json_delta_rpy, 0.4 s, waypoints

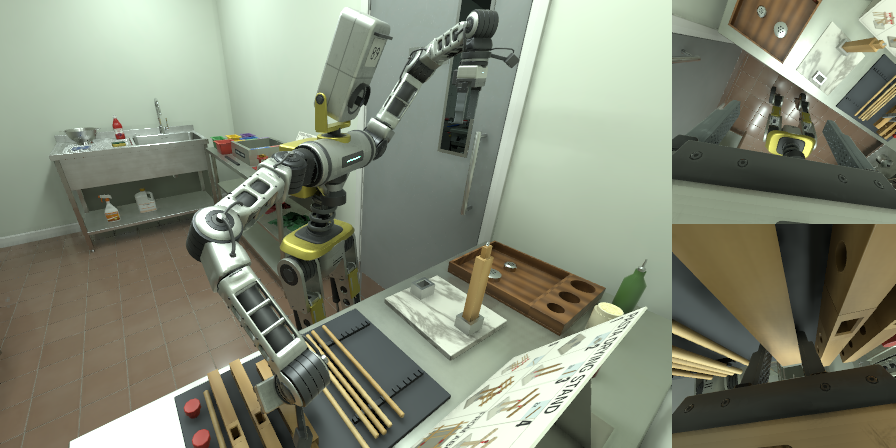R 262 -506 26, -57 21 -79, -34 -94 0, 33. L 380 137 500, 0 0 -100, 0 -100 0, 110. Base. Camera 604 -780 602, -52 73 -44, 81 58 0

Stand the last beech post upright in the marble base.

{"right": {"position": {"x": 0.9, "y": 5.0, "z": 26.5}, "rotation": {"roll": -0.3, "pitch": -0.7, "yaw": 0.0}, "grip": 0.00}, "left": {"position": {"x": 0.3, "y": -1.0, "z": 0.2}}}
